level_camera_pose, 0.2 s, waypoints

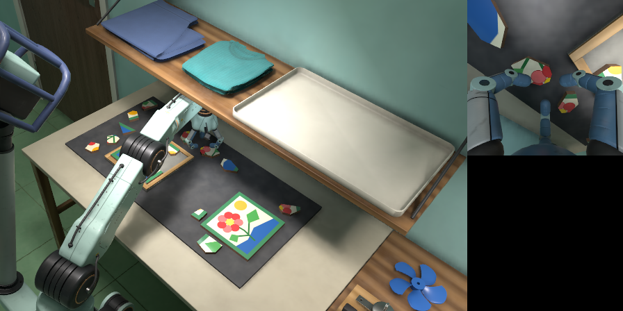R -25 1136 1248, -1 100 0, -93 -1 37, 49, tips 0 -33 133, 28 16 133, -28 17 133. Base. Camera 1178, 5 69 72, 100 -7 0
R494784562499600500407499537049t500500500i500500500m500500500 B500500500

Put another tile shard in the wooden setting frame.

R494784562499600500407499537050 B502530501
